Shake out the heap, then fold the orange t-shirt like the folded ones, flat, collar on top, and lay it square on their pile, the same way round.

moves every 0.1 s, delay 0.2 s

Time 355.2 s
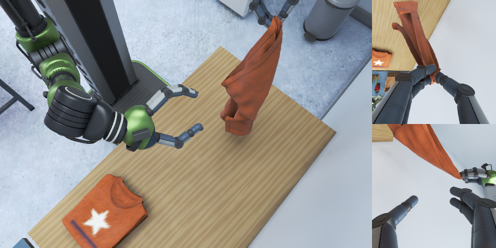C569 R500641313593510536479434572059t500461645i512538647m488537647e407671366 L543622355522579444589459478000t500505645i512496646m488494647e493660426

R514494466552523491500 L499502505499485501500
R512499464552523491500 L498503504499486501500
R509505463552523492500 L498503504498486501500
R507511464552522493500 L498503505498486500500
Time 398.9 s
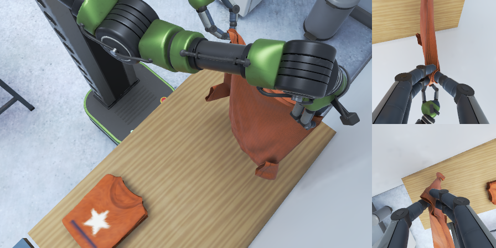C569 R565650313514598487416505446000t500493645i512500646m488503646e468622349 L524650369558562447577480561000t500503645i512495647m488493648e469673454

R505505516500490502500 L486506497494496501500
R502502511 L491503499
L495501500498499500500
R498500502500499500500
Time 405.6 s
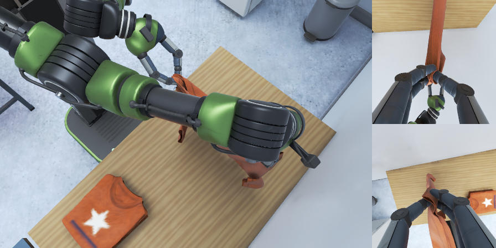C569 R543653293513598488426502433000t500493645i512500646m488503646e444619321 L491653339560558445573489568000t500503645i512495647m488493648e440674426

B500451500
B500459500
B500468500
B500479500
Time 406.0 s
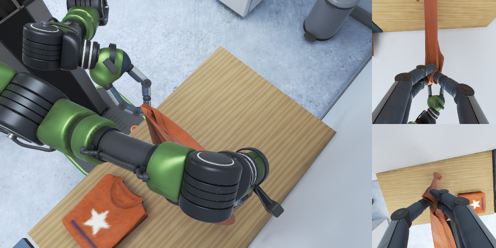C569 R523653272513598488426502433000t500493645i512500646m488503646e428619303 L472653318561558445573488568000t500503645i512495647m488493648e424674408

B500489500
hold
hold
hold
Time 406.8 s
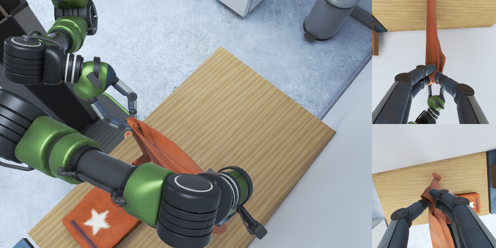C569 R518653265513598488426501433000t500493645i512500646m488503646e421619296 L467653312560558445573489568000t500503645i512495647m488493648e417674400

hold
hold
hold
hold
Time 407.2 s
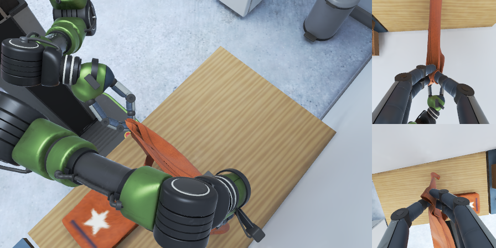C569 R517653264513598488426502433000t500493645i512500646m488503646e421619296 L466653311560558445573489568000t500503645i512495647m488493648e417674400

hold
hold
hold
hold
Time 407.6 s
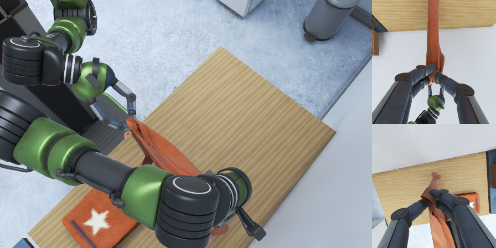C569 R517653265513598488426501433000t500493645i512500646m488503646e421619296 L466653312560558445573489568000t500503645i512495647m488493648e417674400

hold
hold
hold
hold
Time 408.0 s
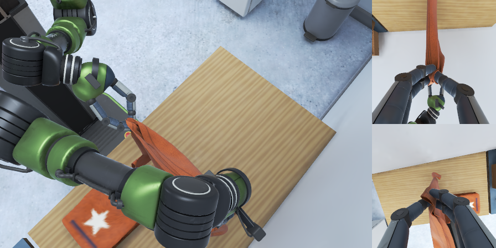C569 R517653265513598488426502433000t500493645i512500646m488503646e421619296 L466653312560558445573489568000t500503645i512495647m488493648e417674400

hold
hold
hold
hold
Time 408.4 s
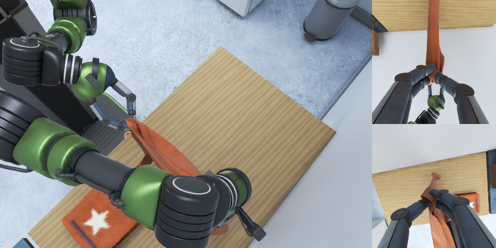C569 R517653265513598488426502433000t500493645i512500646m488503646e421619296 L466653312560558445573489568000t500503645i512495647m488493648e417674400

hold
hold
hold
hold
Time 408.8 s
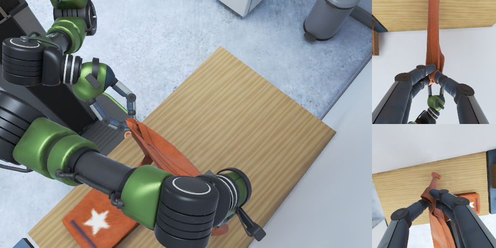C569 R517653265513598488426502433000t500493645i512500646m488503646e421619296 L466653312560558445573489568000t500503645i512495647m488493648e417674400

hold
hold
hold
hold
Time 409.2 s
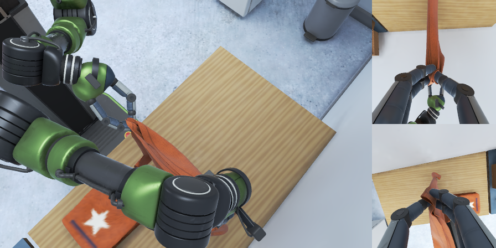C569 R517653265513598488426502433000t500493645i512500646m488503646e421619296 L466653312560558445573489568000t500503645i512495647m488493648e417674400

hold
hold
hold
hold
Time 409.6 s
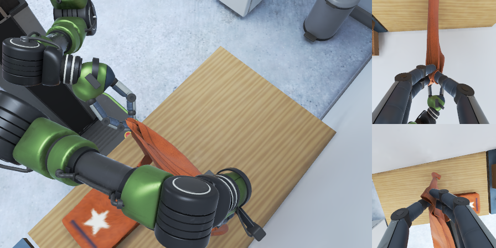C569 R517653265513598488426502433000t500493645i512500646m488503646e421619296 L466653312560558445573489568000t500503645i512495647m488493648e417674400

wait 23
R496503505 L496503505
R493507510 L493507510498499500500
R491513518 L491513518
R491518523500499500500 L491518523497498500500
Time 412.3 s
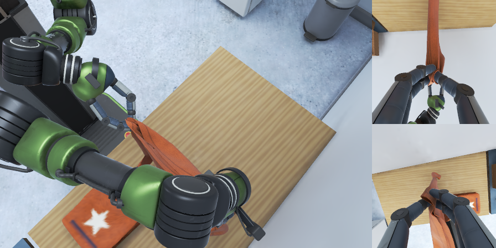C569 R517653265513598488426502433000t500493645i512500646m488503646e421619296 L466653312560558445573489568000t500503645i512495647m488492648e417674401

R496522526500499499500 L496522526498498501500
R502525527499499499500 L501525526499498503500
R508526526498499498500 L508525526502498505500
R511525525496499496500 L512524525504498507500
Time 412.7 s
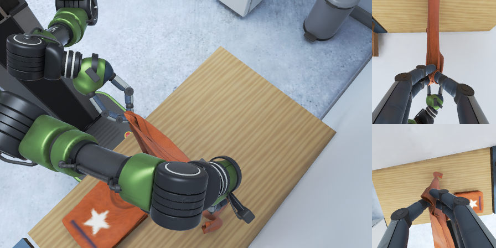C569 R515659272513598488427502432000t500493645i512500646m488503646e418627300 L464660319561556444571491570000t500503645i512495647m488492648e417675410

R513524525495499495500 L514523525505498508500
R514523525495499494500 L515522524505499509500
R515522525495499494500 L515522524506499509500
R515523524495499494500 L516523523506499509500
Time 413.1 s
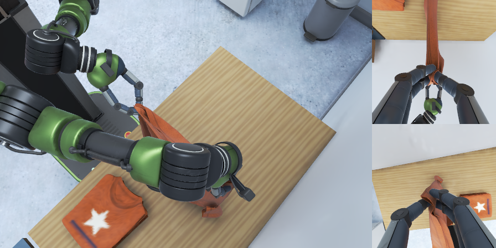C569 R519668281517597484427502431000t500493645i512500646m488503646e417632305 L468668327557563448571494571000t500503645i512495647m488492648e417675419

R515524523494499494500 L516524522506498509500
R515525522494499494500 L516525521506498509500
R515526522494499494500 L516525521506498510500
R515527521494499493500 L516525521506499511500
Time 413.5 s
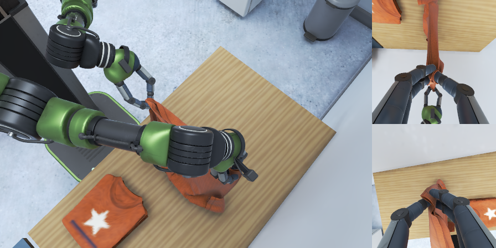C569 R525676288524595478428502431000t500493645i512500646m488503646e417635311 L474676335551572453570497571000t500503645i512495647m488492648e415674424

R514527521494500493500 L516525520506500512500
R514527521494500493500 L516525520506500512500
R514526520493499493500 L516526519506500513500
R514526519493499492500 L516525519506499513500
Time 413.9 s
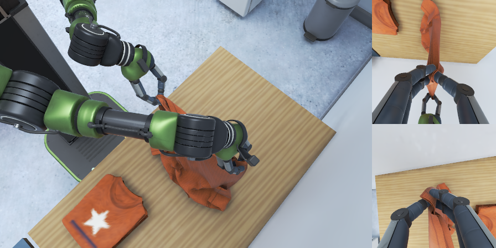C569 R531685295530591472429503430000t500493645i512500646m488503646e417637316 L480685342541581459570501572000t500503645i512495647m488492648e413674425

R511522516494499493500 L513521516505499512500
R508518513495500494500 L510517512504500509500
R504510508 L505510507502500506500
hold
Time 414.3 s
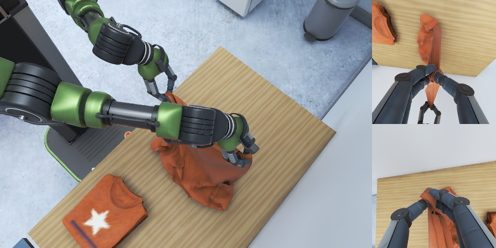C569 R536693301537587467429503429000t500493645i512500646m488503646e417637321 L484693348530588464569506572000t500503645i512495647m488492648e412674423

hold
hold
hold
hold
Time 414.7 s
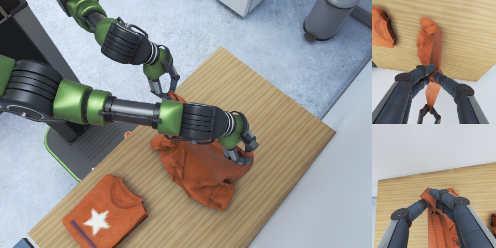C569 R537696302539585464429503430000t500493645i512500646m488503646e418637322 L486696350525590465568509572000t500503645i512495647m488492648e412675422

hold
hold
hold
hold
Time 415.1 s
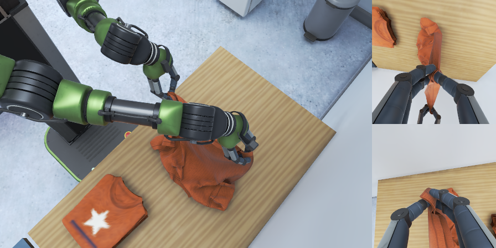C569 R537696302539585464429503429000t500493645i512500646m488503646e418637322 L486696349525590465568509572000t500503645i512495647m488492648e412675422

hold
hold
hold
hold
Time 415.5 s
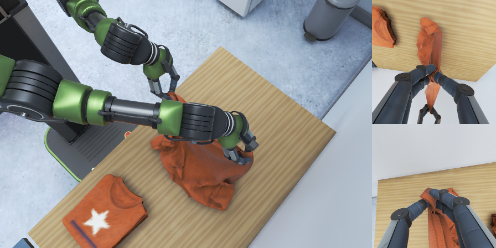C569 R537696302539585464429503429000t500493645i512500646m488503646e418637322 L486696349525590465568509572000t500503645i512495647m488492648e412675422

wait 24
B500504500
B500515500
B500529500
B500539500
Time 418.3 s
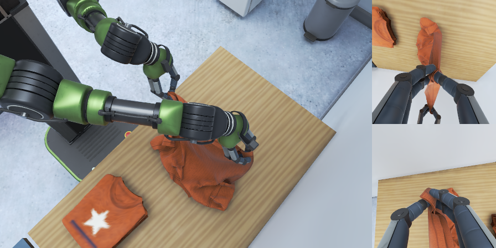C569 R538696303539585464429503429000t500493645i512500646m488503646e418637323 L486696350525590466568508572000t500503645i512495647m488492648e412675422

B500544500
B500543500
B500534500
B500520500
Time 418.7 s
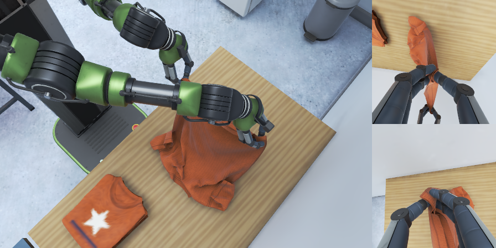C569 R550696316539585464429503429000t500493645i512500646m488503646e428637334 L498696363525590465568509572000t500503645i512495647m488492648e422675433

hold
hold
hold
hold
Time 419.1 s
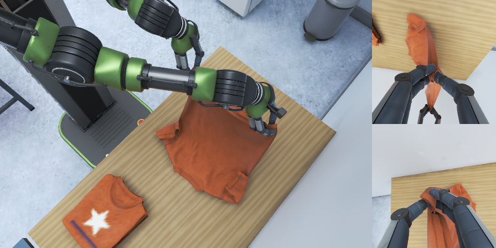C569 R555696322539585464429503430000t500493645i512500646m488503646e434638341 L503696369525590465569509572000t500503645i512495647m488492648e430675441

hold
hold
hold
hold
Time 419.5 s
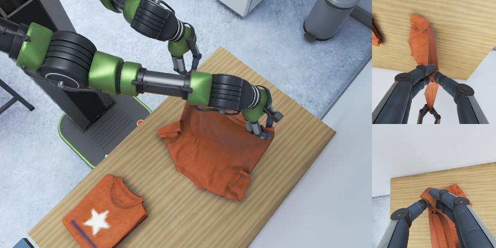C569 R554696321539585464429503430000t500493645i512500646m488503646e434637341 L502696368525590466568508572000t500503645i512495647m488492648e429675440

hold
hold
hold
hold
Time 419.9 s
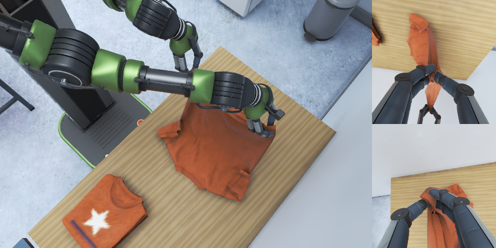C569 R554696321539585464429503430000t500493645i512500646m488503646e435637341 L503696368525590465568509572000t500503645i512495647m488492648e429675440

hold
hold
R498499500
hold
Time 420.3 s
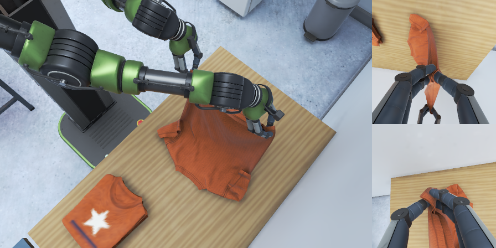C569 R554696321539585464429503429000t500493645i512500646m488503646e435637341 L503696368525590465568509572000t500503645i512495647m488492648e429675440

hold
hold
hold
R498500500 L499500500
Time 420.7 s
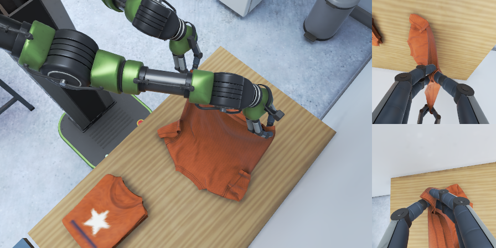C569 R554696321539585464429503430000t500493645i512500646m488503646e435637341 L503696368525590465568509572000t500503645i512495647m488492648e429675440

R498504500e501504499 L498505500e501506499
R498512500e501512499 L498512500e501514499
R498521500e502519499 L498521500e501522499
R498528500e502522499 L499528500e500526500
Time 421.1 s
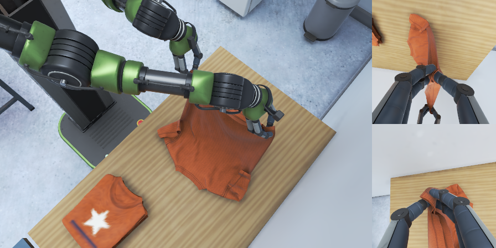C569 R554696321539585464429503429000t500493645i512500646m488503646e435637341 L503696368525590465568509572000t500503645i512495647m488492648e429675440

R499531500e503523499 L499532500e500526500
R499529500e502524499 L499530500e500527500
R498526500e501525499 L498527500e501527499
R498525500e501525499 L498525500e501527499
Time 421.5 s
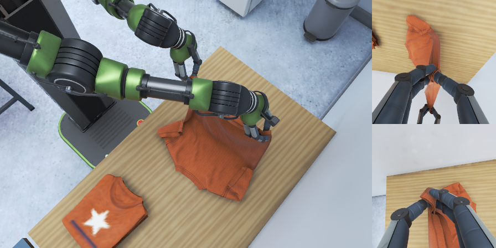C569 R554707321539585464429503430000t500493645i512500646m488503646e435645341 L503707368525590465568509572000t500503645i512495647m488492648e429682441

R498525500e501525499 L498525500e501527499
R498526500e501525499 L498526500e501527499
R498526500e501525500 L499526500e501527499
R498525500e501525500 L499525500e501527499
